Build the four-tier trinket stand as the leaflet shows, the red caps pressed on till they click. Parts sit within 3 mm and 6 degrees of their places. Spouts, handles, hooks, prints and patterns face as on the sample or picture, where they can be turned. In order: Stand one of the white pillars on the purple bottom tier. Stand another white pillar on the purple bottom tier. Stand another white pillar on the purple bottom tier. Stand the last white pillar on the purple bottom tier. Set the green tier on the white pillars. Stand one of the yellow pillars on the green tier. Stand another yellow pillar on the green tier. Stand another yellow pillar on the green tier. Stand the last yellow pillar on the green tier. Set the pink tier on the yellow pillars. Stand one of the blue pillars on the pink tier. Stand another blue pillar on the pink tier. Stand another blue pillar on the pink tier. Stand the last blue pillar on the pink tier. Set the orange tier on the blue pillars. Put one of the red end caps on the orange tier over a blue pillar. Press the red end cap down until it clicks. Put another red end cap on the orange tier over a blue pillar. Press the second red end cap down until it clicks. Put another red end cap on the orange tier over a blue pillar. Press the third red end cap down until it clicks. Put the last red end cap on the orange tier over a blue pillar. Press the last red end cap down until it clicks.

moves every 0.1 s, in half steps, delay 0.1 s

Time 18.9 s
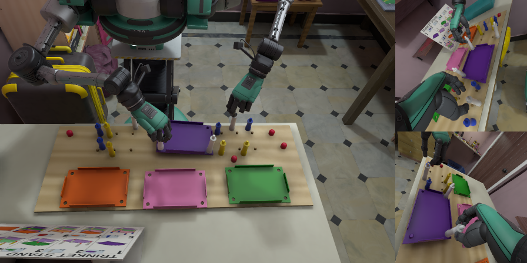C552 R482689390501600501588499452012t515534624i524561625m506562625r490540566l479539559e382658430 L546689419499600501564500577028t515475624i524432625m506431625r490460566l479461560e586622514

R500484500t502515495i498491497m500494498r500500497l501501497
R500492500500500502500t502516494i498490496r500500497
Rt502518493i498488496m499493497l500500498
Rt502519493i498488496m499492497r500500497l500500498
R498502500l500500498
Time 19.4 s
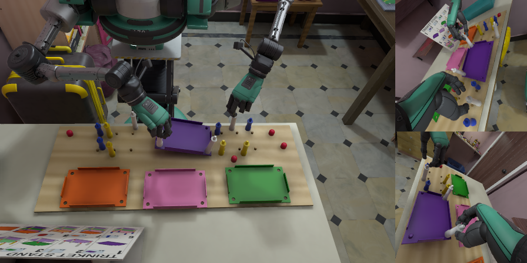C552 R482686390499600499588501452009t515536624i524560625m506560624r490540561l479540555e383656429 L546689419499600501564500577028t515475624i524432625m506431625r490460566l479461560e586622514

R496510501r500501497l500501498
R493518503
R492520501
R492522501r500501498l500501498
R494522501
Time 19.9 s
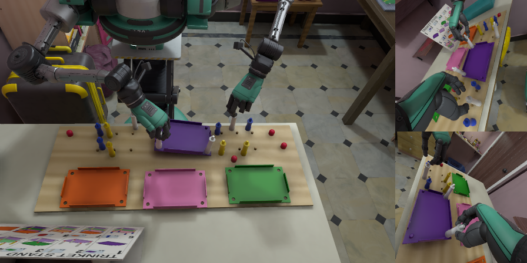C552 R481689390499600499588501452008t514536624i525559625m505559624r490541558l478540553e382658430 L546689419499600501564500577028t515475624i524432625m506431625r490460566l479461560e586622514

R496520501
R496516501t502516494i497490496m501495497r500501499l500501499
R498512502t502512496i498492497m501496498l500501500
R498510500r500501499
R498508500
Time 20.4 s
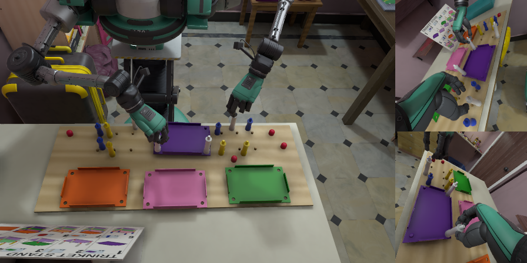C552 R479694390499600499588501452009t514536624i524559625m506559624r490542556l478542551e381660431 L546689419499600501564500577028t515475624i524432625m506431625r490460566l479461560e586622514

hold
Rt502514495i498491497
R500502500t502516494i498490496m499494497
Rt502518493i497489496m499493497
Rt503520492i497488495m499492496
R498506500500500498500t503522491i497487495m500491496 L500500500
R498512500
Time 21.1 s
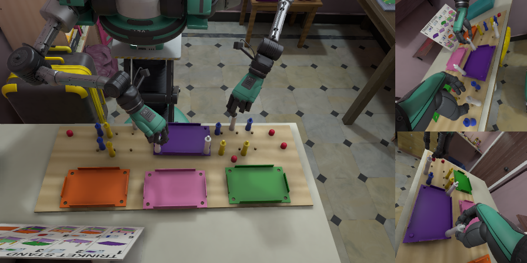C552 R479695390499600499588501452008t514536624i524559625m505559624r490543555l478542551e381660431 L546689419499600501564500577028t515475624i524432625m506431625r490460566l479461560e586622514

R498516502500500498500t504523491
R496520501
R496524501500500498500t504522491
R496528501
R494532501502500500500
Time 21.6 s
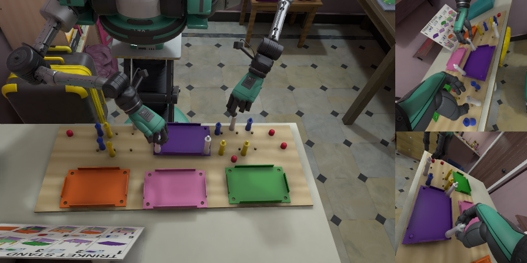C552 R479695390502600498588497452007t514537623i525559625m506559624r490543555l478542551e379661432 L546689420499600501564500577028t515475624i524432625m506431625r490460566l479461560e586622514

R494536501502500500500
R494538501t504522491m500490496
R494536501502500500500
R494530501
R496532499
